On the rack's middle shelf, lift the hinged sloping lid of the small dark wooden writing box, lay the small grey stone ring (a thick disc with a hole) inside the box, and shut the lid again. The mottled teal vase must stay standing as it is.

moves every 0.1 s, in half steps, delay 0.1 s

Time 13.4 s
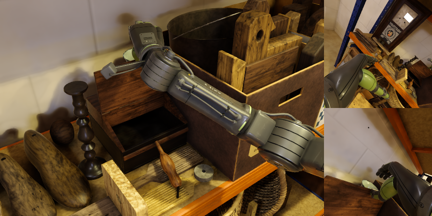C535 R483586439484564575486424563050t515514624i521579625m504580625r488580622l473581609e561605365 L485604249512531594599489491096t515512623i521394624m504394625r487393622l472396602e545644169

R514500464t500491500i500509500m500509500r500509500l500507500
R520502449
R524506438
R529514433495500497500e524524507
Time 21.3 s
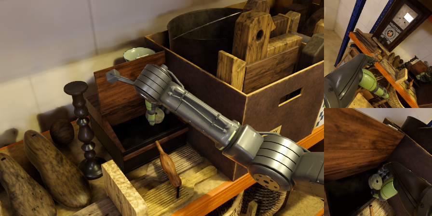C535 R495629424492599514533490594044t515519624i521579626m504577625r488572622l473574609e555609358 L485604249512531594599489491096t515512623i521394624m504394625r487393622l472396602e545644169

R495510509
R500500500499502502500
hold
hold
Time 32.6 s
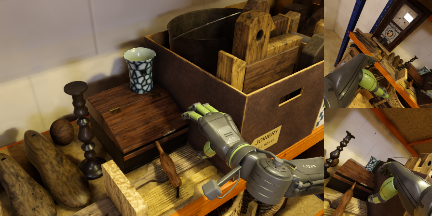C535 R518617389465564568471423557080t515499624i521594626m504594625r488595622l473592608e609631370 L485604249512531594599489491096t515512623i521394624m504394625r487393622l472396602e545644169

R509482480
hold
hold
R501498498
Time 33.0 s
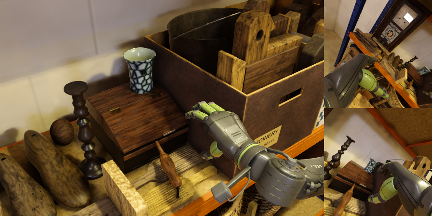C535 R520614385464565567470424557080t515499624i521594626m504594625r488595622l473592608e609630370 L485604249512531594599489491096t515512623i521394624m504394625r487393622l472396602e545644169

hold
hold
hold
hold
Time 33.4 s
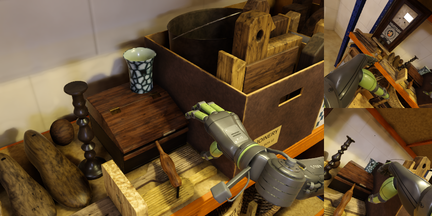C535 R520614385464564567470424557080t515499624i521594626m504594625r488595622l473592608e608630370 L485604249512531594599489491096t515512623i521394624m504394625r487393622l472396602e545644169

hold
hold
hold
hold
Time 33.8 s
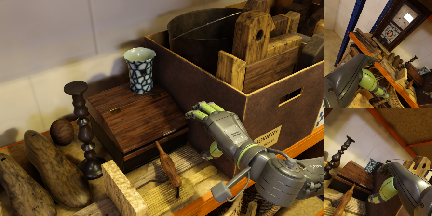C535 R520614385464565567470424557080t515499624i521594626m504594625r488595622l473592608e608630370 L485604249512531594599489491096t515512623i521394624m504394625r487393622l472396602e545644169

done
